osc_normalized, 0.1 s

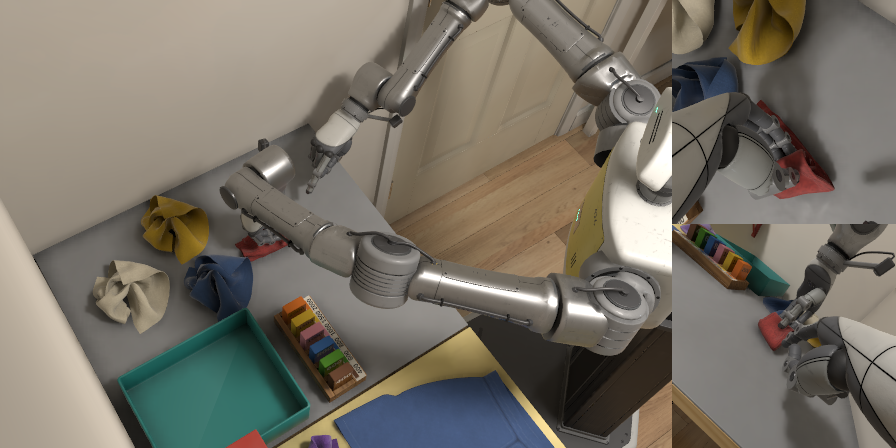R 672 -95 30, 15 30 -94, 43 84 34, 0, tips 27 86 101, 32 119 131, 5 44 71, -10 41 63. L 730 62 38, -42 -36 -84, -64 -54 55, 14, tips 16 -35 134, 25 -65 135, 7 -66 135, -12 -66 131. Base. Camera 452 919 1504, 9 -52 -85, -96 -26 6

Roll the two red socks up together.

[0.000, 0.000, 0.000, 0.000, 0.000, 0.000, 1.00, 0.000, 0.000, 0.000, 0.000, 0.000, 0.000, 0.000, 0.000, 0.000, 0.000, 0.000, 0.000, 0.000, 0.000, 0.000, 0.000, 0.000, 0.000, 0.66, 0.004, -0.012, 0.003, 0.000, 0.010, 0.000, 0.000, 0.009, 0.000, 0.000, 0.017, 0.000, 0.000, 0.000, 0.000]
